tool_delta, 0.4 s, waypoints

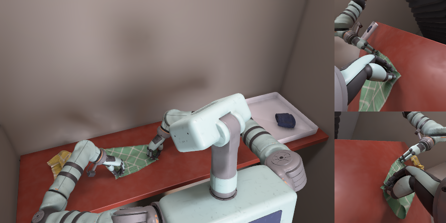R -61 936 825, -1 100 0, -86 -1 -51, 0, tips 14 36 101, 17 48 104, 4 44 104. L -221 935 731, 0 100 1, -93 0 -37, 0, tips 13 -39 104, 18 -54 105, 3 -48 105. Base. Camera 947, -1 63 77, 100 1 0

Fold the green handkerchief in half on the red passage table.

R495498490501500500500t500506498i501492497m500494499 L496500491499501500500t502484493i500511497m500509497 B500500500
